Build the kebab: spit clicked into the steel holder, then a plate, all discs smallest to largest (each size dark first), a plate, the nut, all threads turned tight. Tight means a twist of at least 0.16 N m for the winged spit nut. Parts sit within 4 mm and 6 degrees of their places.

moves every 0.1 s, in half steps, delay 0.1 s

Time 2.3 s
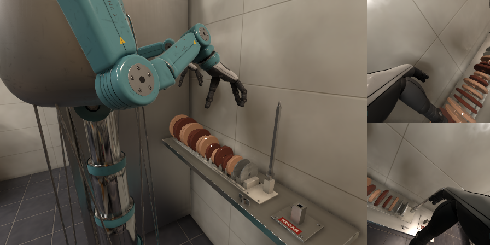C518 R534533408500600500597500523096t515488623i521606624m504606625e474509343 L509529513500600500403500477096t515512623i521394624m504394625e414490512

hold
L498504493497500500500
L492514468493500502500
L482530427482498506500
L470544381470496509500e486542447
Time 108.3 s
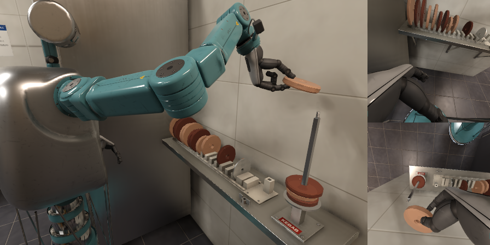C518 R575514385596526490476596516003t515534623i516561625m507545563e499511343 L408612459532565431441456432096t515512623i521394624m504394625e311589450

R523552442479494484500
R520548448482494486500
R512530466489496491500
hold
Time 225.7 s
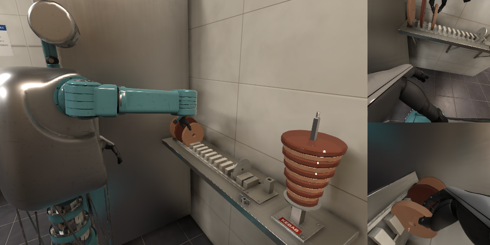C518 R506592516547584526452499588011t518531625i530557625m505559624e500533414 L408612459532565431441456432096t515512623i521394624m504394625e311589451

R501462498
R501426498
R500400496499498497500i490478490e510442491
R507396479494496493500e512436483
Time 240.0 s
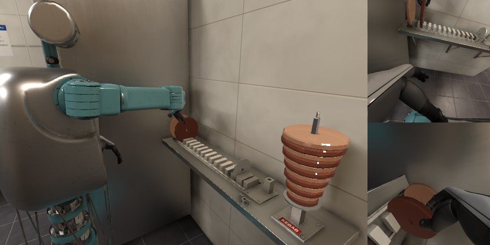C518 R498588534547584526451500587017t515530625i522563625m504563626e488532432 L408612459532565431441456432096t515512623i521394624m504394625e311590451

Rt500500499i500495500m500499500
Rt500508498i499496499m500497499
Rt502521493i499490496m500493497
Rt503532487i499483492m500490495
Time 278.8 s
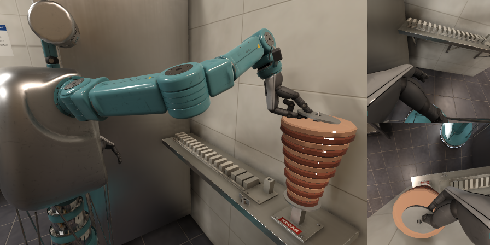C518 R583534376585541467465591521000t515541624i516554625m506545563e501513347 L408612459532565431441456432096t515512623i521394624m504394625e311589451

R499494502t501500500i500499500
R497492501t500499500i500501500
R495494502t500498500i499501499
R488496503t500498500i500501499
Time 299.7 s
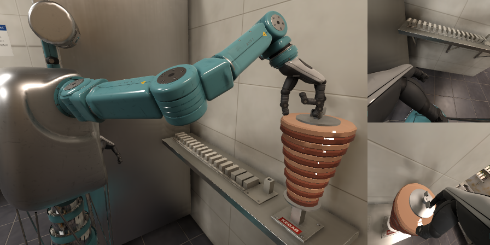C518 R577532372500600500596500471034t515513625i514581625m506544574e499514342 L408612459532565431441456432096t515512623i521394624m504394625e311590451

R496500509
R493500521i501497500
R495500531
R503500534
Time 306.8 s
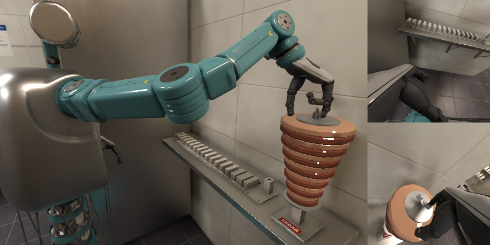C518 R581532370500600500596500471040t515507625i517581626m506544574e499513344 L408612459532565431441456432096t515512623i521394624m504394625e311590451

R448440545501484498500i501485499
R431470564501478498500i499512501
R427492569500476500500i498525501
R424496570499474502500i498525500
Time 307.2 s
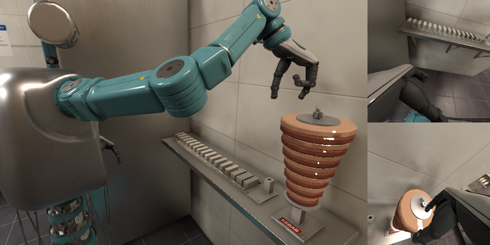C518 R572521378501600500598500481041t515500625i517569626m506544574e499511344 L408612459532565431441456432096t515512623i521394624m504394625e311590451

R421494573499474502500e494494493
R421494573501474503500i500506499
R423494573501474503500i500502499
R428496567501476503500i500501499
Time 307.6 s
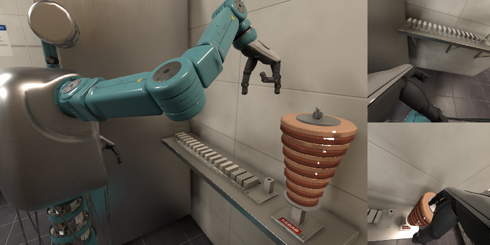C518 R555520393501600500600499499054t515499625i515593626m506544574e498512341 L408612459532565431441456432096t515512623i521394624m504394625e311590451

R453498543501484503500
R481498518
R498500504
hold
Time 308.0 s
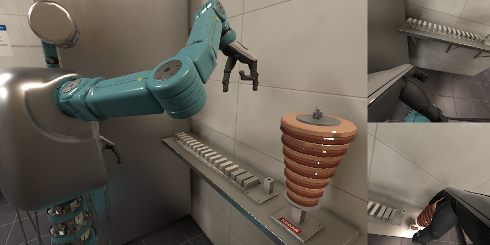C518 R545519402500600500599500511054t515499625i515594625m506544574e498511342 L408612459532565431441456432096t515512623i521394624m504394625e311590451

R502500501500500500500
R500500500
hold
hold
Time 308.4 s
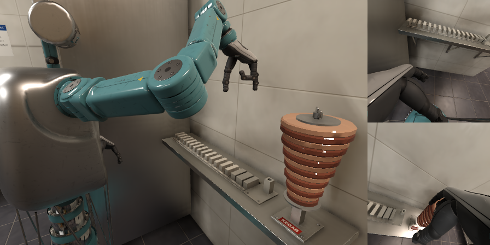C518 R545519402500600500599500511054t515499625i515594625m506544574e498511342 L408612459532565431441456432096t515512623i521394624m504394625e311590451

hold
hold
hold
hold
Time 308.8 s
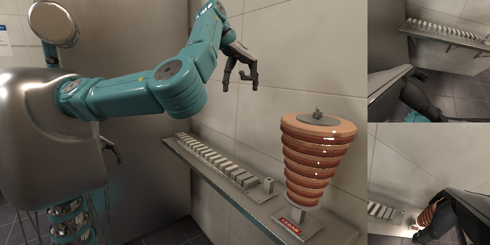C518 R545519402500600500599500511054t515499625i515594625m506544574e498511342 L408612459532565431441456432096t515512623i521394624m504394625e311590451

done
